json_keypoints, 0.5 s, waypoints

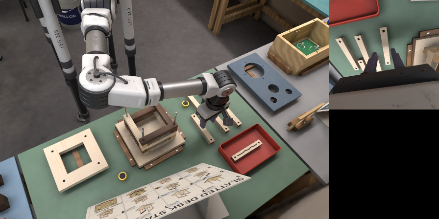R 695 185 73, 0 1 -100, 4 -100 -1, 38. Base. Camera 980 -242 841, -45 34 -83, 53 84 6
{"arm": {"points": [694.3, 183.9, 192.5, 693.8, 213.9, 72.8, 696.0, 155.6, 72.3]}, "base": [0.0, 0.0, 0.000]}

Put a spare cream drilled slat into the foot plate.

{"arm": {"points": [683.9, 178.6, 190.6, 685.5, 207.6, 70.5, 681.8, 149.4, 70.6]}, "base": [-0.5, 0.4, 0.000]}
